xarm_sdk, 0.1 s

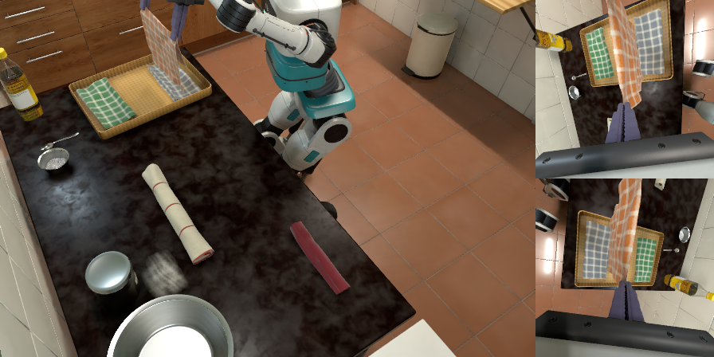R 548 -197 1072, 35 13 -93, 87 33 37, 2. L 464 23 1073, 34 14 -93, -87 -33 -37, 2. Base. Camera 486 1357 1897, -16 -62 -77, -97 24 0
right.set_servo_cartesian([548.1, -196.9, 1071.6, 158.2, -0.1, 110.8])
right.set_gripper_position(16)
left.set_servo_cartesian([463.7, 23.4, 1072.8, -158.3, 0.3, -69.1])
left.set_gripper_position(16)
base.move(0.0, 0.0, 0.0)

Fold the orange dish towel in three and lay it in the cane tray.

right.set_servo_cartesian([571.1, -232.5, 1071.6, 158.1, 0.0, 110.6])
right.set_gripper_position(7)
left.set_servo_cartesian([486.7, -12.2, 1072.8, -157.9, 0.1, -69.0])
left.set_gripper_position(9)
base.move(0.0, -0.1, 0.0)
